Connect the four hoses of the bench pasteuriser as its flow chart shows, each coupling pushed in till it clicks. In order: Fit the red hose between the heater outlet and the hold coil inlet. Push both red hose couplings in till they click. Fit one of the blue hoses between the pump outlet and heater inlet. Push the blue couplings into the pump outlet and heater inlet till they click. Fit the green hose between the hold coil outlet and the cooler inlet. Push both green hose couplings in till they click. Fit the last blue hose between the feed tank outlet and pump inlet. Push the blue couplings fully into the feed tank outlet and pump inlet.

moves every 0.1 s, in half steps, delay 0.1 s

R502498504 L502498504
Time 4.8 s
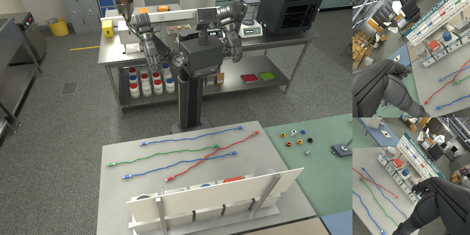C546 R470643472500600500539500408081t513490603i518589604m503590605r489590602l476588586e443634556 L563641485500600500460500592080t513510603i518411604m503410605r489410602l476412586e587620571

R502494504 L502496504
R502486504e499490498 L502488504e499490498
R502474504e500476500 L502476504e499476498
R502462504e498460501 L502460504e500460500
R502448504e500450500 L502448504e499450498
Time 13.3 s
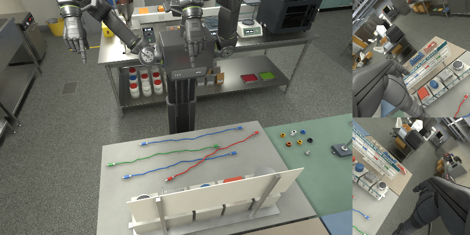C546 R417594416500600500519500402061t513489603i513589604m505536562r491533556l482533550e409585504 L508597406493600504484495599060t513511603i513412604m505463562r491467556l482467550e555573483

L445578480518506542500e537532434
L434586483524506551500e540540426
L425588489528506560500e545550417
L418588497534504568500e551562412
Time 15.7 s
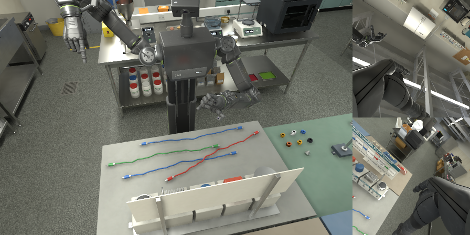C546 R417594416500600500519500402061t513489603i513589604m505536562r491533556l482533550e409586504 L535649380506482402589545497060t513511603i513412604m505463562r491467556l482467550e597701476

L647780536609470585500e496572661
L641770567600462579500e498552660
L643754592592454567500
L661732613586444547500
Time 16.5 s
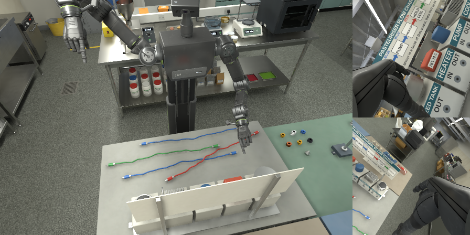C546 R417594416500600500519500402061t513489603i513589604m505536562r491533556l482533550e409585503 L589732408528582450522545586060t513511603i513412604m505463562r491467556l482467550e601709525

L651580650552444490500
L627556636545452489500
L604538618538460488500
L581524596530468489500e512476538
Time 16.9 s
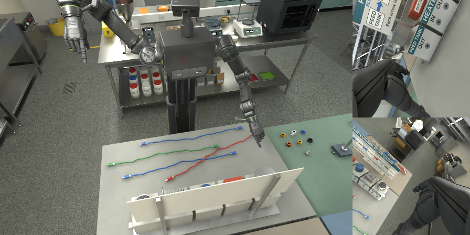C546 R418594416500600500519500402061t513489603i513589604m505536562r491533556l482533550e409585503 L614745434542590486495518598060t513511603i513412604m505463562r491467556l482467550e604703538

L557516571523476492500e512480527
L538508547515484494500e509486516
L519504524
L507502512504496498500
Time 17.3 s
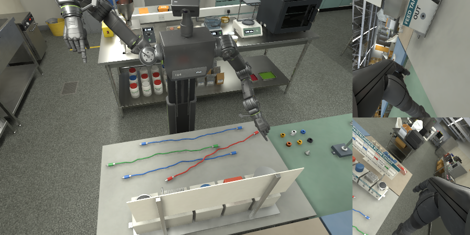C546 R417594416500600500519500402061t513489603i513589604m505536562r491533556l482533550e409585504 L623748446547588503483506598060t513511603i513412604m505463562r491467556l482467550e606700541

L502500504
hold
hold
R508526503497496503500t500504501i500491501e478522505 L500500504499498498500t500496501i500504501
R515556504494492507500t500510501i500486501e463540516 L501504508499496498500t500490501i500510501
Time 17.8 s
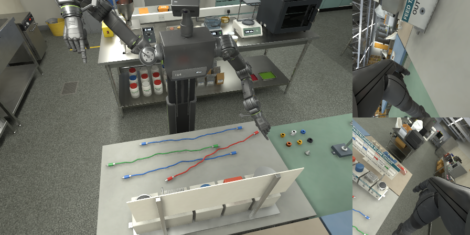C546 R417594416500600500519500402060t513489603i513588604m505536562r491533556l482533550e408586504 L624748446547588504482505598060t513510603i513413604m505463562r491467556l482467550e606700542

R526600504490484513500t500511501i500485501e451556528 L499506513501494497500t500488501i500512501
R533632501488478516500t500513500i500487500e453560532 L498508516501492497500t500487500i500509499
R541652495486472517500t500512500i500487500e454562525 L497510519500492496500t500488500i500508499
R547658488486466517500t500512500i500489500e456560510 L500510520500490496500t500488500i500510500
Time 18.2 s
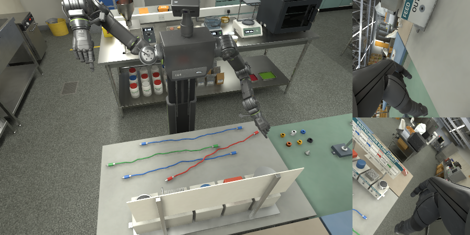C546 R421611416493600494527497404037t513504605i513569605m505536562r491533556l482533550e400596508 L624749448548588506478505597038t513496605i513427605m505463562r491467556l482467550e603701543

R550658480489462514500t500512500i500495500e458554490 L500512520500490496500t500488500i500512500
R552658475490458513500t500506500e462550473 L500512520500490496500t500495500i500506500r500499499
R552658469491458508500t500509499i501488498m500500499r500501498l500500499e464546457 L500512520500492496500t501480495i502520495m500500498r500500498l500500498
R550656465492458508500t500499500i500498500m500501500r500500499e466544443 L500512520500492496500t499500500i500503500m501500500r500500499l500500501
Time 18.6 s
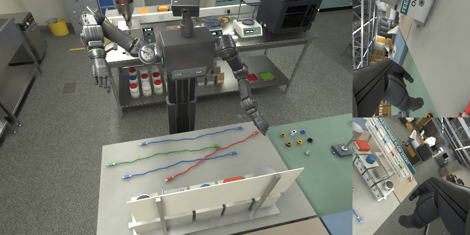C546 R429638412487598485548493412021t513515605i513562605m505536562r491533556l482533550e394604505 L624751452550586509473506596021t513484604i513438605m505463562r491466556l482467550e600703545

R549654463492458506500t500502500i500498500e469546429 L500510520500490496500t500498500i500503500m500500501l500500501
R550654460492460506500i499504501e471552414 L500512520498490496500t500506502i499493502r500500501
R550656460493462503500l500500501e473562407 L500512520498490496500t500502501
R550656459493466503500e473582403 L500512520500490496500
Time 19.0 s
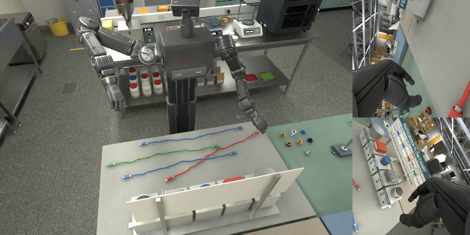C546 R437664405487597478567492427018t513518604i513559605m505537562r492533555l482533549e389612492 L624753455551585511468507595015t513481604i513442605m505463563r492467555l482467550e596704546

R550656460492472501500 L500512520501490497500
R551656462490478502500 L500512520501492497500
R553656466488486503500 L501512522500492496500
R554656470487494506500 L501512522500490496500
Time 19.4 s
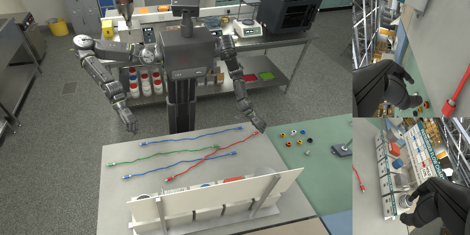C546 R446690398491595472579490439018t513518604i513560606m505537562r491533555l482533550e385633477 L624755458552584514464507593017t513482605i513440605m505463563r492467556l482467550e593705548

R556656473488504507500 L501510522500490496500
R560656478486512508500 L501510522500490496500
R564656483485522511500e562708482 L501512522500490496500
R570656485485530515500 L501512522500490496500
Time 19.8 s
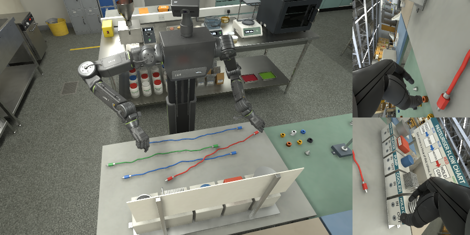C546 R456716393487593465579488440018t513518604i513560606m505537562r491533555l482533550e390665470 L623757461554583517459508591017t513482605i513440605m505463563r492467556l482467550e590706549

R576652489486538519500 L501512522498492496500
R584650492488544523500 L501512522498492496500
R595644493492550527500 L501512522500490496500
R602636495496550530500 L500512520501490497500
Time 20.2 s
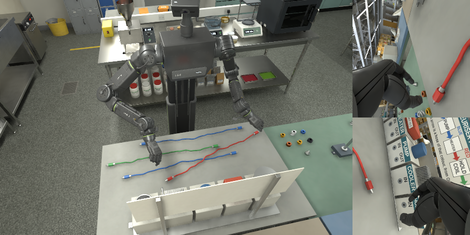C546 R468741391471588463567490426018t513518604i513560606m505537562r491533555l482533550e411698470 L623759465555582519454509588017t513482605i513440605m505463563r492467556l482467550e586707550

R596612495499544529500 L501510517501492497500
R580586498502536525500 L499508513499494498500
R548550501 L500504509
R521526504
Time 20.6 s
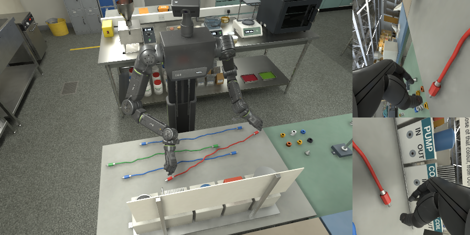C546 R484758390451582471548498412018t513518604i513560606m505537562r491533555l482533550e437712469 L624760467555581522450510586017t513482605i513440605m505463563r492467556l482467550e584707551

hold
hold
hold
hold
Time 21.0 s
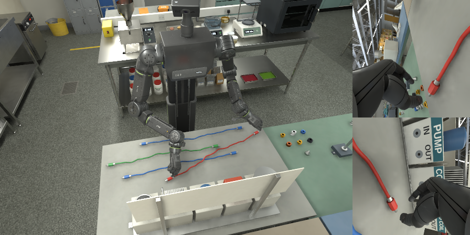C546 R485760390448581473546500411018t513518604i513560606m505537562r491533555l482533550e439713469 L623760468555581522450510586017t513482605i513440605m505463563r492467556l482467550e584707551

hold
L499498503
R497498503
hold
R497498503 L499498503
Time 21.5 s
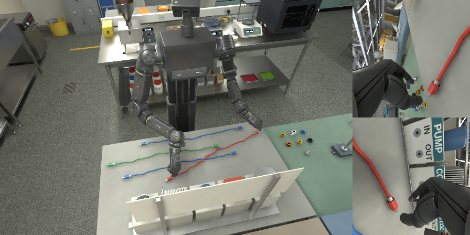C546 R485760390448581473546500411018t513518604i513560606m505537562r491533555l482533550e438713469 L623760468555581522450510586017t513482605i513440605m505463563r492467556l482467550e584707551

hold
hold
R499526494 L495524498511502504500
R499550487500498500500 L490550493517502510500
R501564487 L490564491517502510500
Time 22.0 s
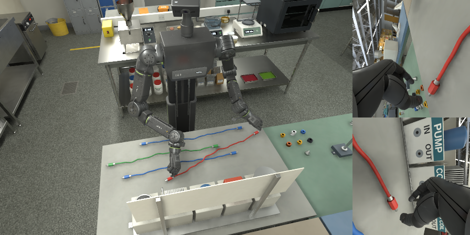C546 R485762390448581473546500411018t513518604i513560606m505537562r491533555l482533550e440713468 L623762468554581524450507586017t513482605i513440605m505463563r492467556l482467550e584708549

R499560494e516500493 L493558494
R500540500 L497538499
hold
hold
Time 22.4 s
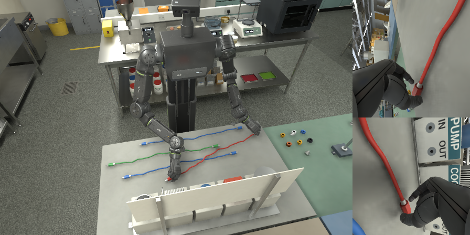C546 R485771388448581473546500411018t513518604i513560606m505537562r491533555l482533550e442713468 L622771467551581529451500587017t513482605i513440605m505463563r492467556l482467550e584710545

hold
L498500501
hold
hold
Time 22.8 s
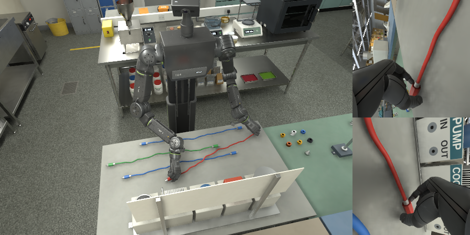C546 R485771388448581473546500411018t513518604i513560606m505537562r491533555l482533550e442713467 L622772467551581529451500587017t513482605i513440605m505463563r492467556l482467550e584710545

Rt500503500i500496500 Lt500495500i499503500
Rt500505500i500494500 Lt500493500i500505500
Ri500494500 Lt500493500i500505500
Rt500504500i501494500 Lt500494500i500506500
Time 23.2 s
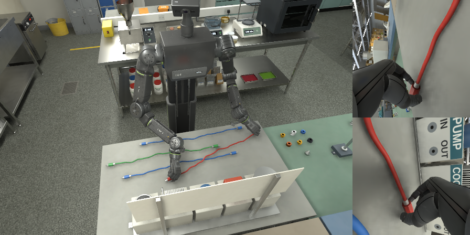C546 R485771388448581473546500411012t513522604i513556606m505537562r491533555l482533550e442713468 L622772467551581529451500587011t513477605i513443606m505463563r492467556l482467550e584710545

Rt500504500i501494500 Lt500495500i500506500
Rt500504500i501494500 Lt500495500i500504500
Rt499500500i500497499 Lt501491497i502509497m500500499r500500499l500500499
Rt500509497i501489496m500500499r500501499l501500499 Lt502482493i503518493m500500497r500500498l501500498
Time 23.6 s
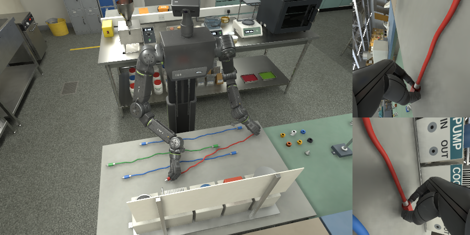C546 R485771388448581473546500411008t513524605i513552606m505537562r491533555l482533550e442713467 L622772467551581529451500587006t513473605i513446606m505463563r492467556l482467550e584710545

Rt502519493i503481491m500500497r500500498l501500498 Lt503475488i505525488r500500497
Rt503526490i504477489r500500497 Li504524489m500500497l501500498
Rm500500497l501500498 Lt503475489i505525489m500500497r500500498l501500498
Rt503525490i504477489m500500497r500500498l501500498 Lr500500498
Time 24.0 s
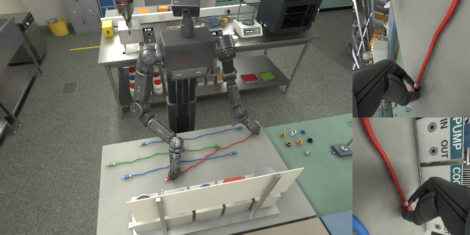C546 R485771388448581473546500411006t513525604i514549605m505537560r492533553l482533548e442713468 L622772467551581529451500587004t513472604i513448605m505463559r492467553l483467548e584710545

Rr500500498l500500498 Lm500500497r500500498l500500498
Rm500500497r500500498l500500498
Lm500500498r500500498l500500498
Rm500500498r500500498l500500498 Lm500500498r500500498
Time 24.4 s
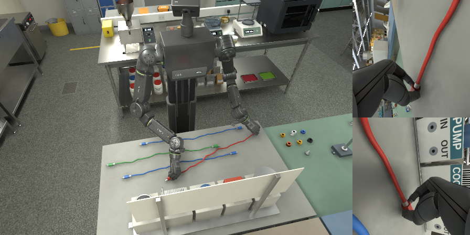C546 R485771388448581473546500411005t512526604i515550605m505537555r492533550l482533545e442713468 L622772467551581529451500587004t513472604i513448605m505463555r492467550l482467545e584710545

Rt504524490m500500498r500501498
R498492501500496500500 L497488499499506503500m500500498r500499498l500499499
R496478502501490497500m500501498r500501499l500501499 L493468494498516505500
R495460502506480493500 L486440484497528512500e554466529
R492440506508472488500 L477412473493542518500e580448533
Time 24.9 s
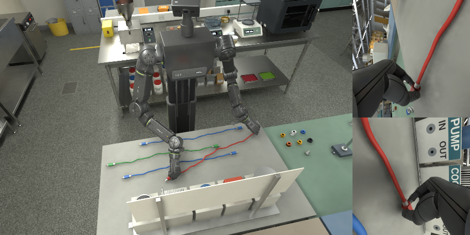C546 R485769388450582471551500414006t513526604i515550605m505538553r492534548l482534544e439712467 L621768465551583524457500590004t513472604i513448605m505463554r492466548l482466544e587708548

R486426508509464485500r500501499l500501499 L466404458494554522500m500499499r500499499l500499499e597438523
R480420509511460484500 L458416449498560520500e602438503
R473426512513460485500 L451436438502562519500e602446475
R468436512518460490500 L446454427506564515500
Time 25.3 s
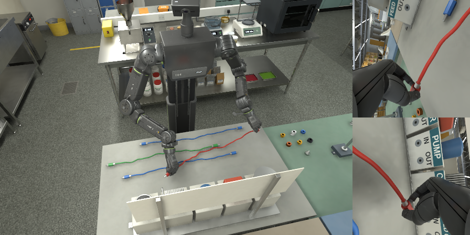C546 R482757389464587467568500426006t513526604i515550605m505538553r492535547l482535543e424705466 L615754457546589508488498599004t513472604i513448605m505462553r492465547l482465543e603698549

R463444514521460493500t504524490r499501499 L442464418508564514500r499499500
R458450514522460495500 L441468415508566514500
R453454516522460495500 L442470412508566514500
R450458515522462495500 L442470412508566514500
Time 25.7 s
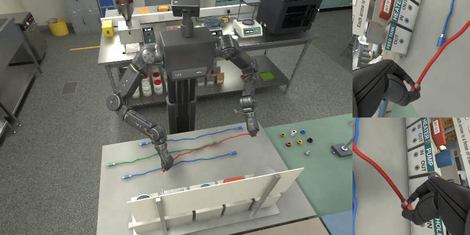C546 R476748391474592470583505444006t513526604i515550605m505538553r491536547l481535543e410692462 L605749442540592496525493597004t513472604i513448605m505462553r491464547l482465543e617693536

R448462512523462497500 L440470413508564514500
R450470506523462497500 L441472415508564514500
R455476496517460499500 L439474415507564512500
R459484487508460503500 L434478420507566512500
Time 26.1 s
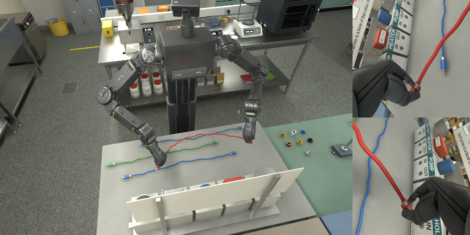C546 R469743393481595476593510465006t513526604i515550605m505538553r491536547l481535543e402680459 L595744428530595488558492581004t513472604i513448605m505462553r491464547l482465543e624689519

R464494478500458509500 L422482421503562512500
R466502471496458511500 L402488421497556508500
R470508467494458511500 L385494422492550506500
R474514466494458511500 L369502426490546502500
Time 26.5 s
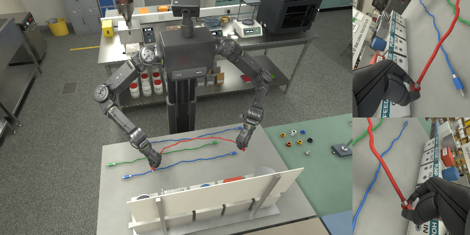C546 R463743388483594471598515488006t514526604i515550605m505538553r491536547l481535543e402677456 L580743414520596480582495557004t513472604i513448605m505462553r491464547l482465543e620693502

R477522467490460511500 L366508432488546503500
R480532465484462509500 L365514437488548503500
R484546463478466505500 L377532438480546500500
R490560463470470502500 L397558434470540496500
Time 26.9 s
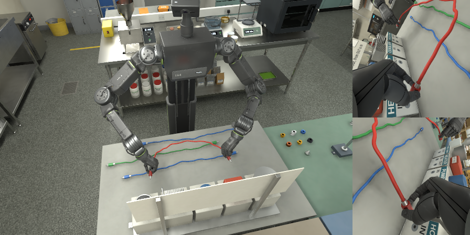C546 R460748382485591461598519509006t514526604i515550605m505538553r491536547l481535543e405679453 L558745402512594469594499533004t513472604i513448605m505462553r491464547l482465543e608699487

R494566466469476498500 L423576440462530493500
R500560474471482498500 L454578450462520493500
R499542483478488499500 L477562468469512494500
R501522493 L494536485481506495500
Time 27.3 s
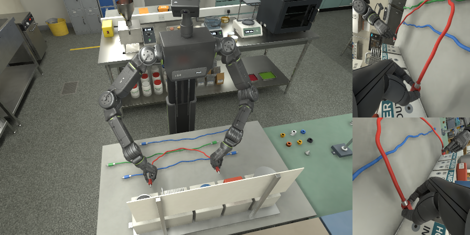C546 R459758376492583445596520517006t514526604i515550605m505538553r491536547l481535543e410685453 L547757392510586450598500519004t513472604i513448605m505462553r491464547l482465543e598703482

L500516496
hold
hold
hold
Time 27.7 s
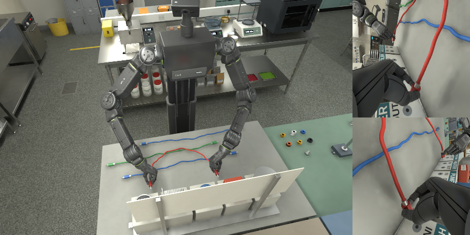C546 R459759375493582443596521518006t514526604i515550605m505538553r491536547l481535543e410686454 L547759391510584446598500518004t513472604i513448605m505462553r491464547l482465543e597704482

Rt504524490
hold
R503496503
hold
hold
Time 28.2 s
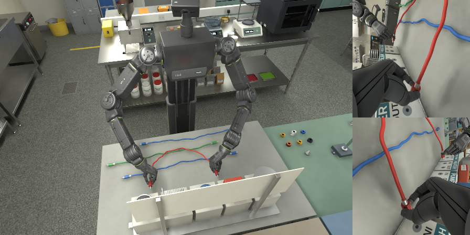C546 R459759375493582443596521518006t516526604i514550605m505538553r491536547l481535543e410686454 L547759391510584446598500518004t513472604i513448605m505462553r491464547l482465543e597704482

R503498503
Lt502475489i505525488
hold
hold
R504498489500496500500 L504500489501502502500
